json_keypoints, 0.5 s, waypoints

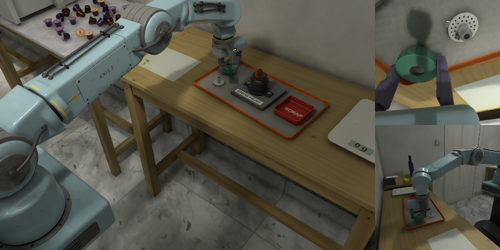R 778 37 37, 1 1 -100, -94 35 0, 53. Base. Camera -9 -534 698, 53 50 -68, 65 -76 -6
{"arm": {"points": [777.3, 35.3, 157.0, 812.4, 24.0, 37.1, 744.0, 49.5, 36.9]}, "base": [0.0, 0.0, 0.000]}

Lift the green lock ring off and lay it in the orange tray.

{"arm": {"points": [777.1, 35.3, 149.0, 807.8, 25.8, 29.1, 748.5, 47.7, 28.9]}, "base": [0.1, 0.5, 0.000]}
